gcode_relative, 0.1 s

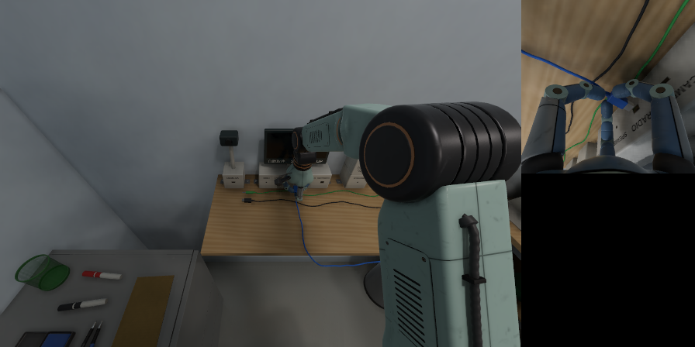R 526 77 31, 4 0 -100, 100 0 4, 14, tips 0 -13 132, 15 7 133, -14 6 133. Base. Head 0 44. Camera 55 210 591, 72 0 -70, 0 -100 0

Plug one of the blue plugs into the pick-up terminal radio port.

G91 G1 X2.2 Y0.0 Z-0.1 A0.0 B0.0 C0.0 S0.0
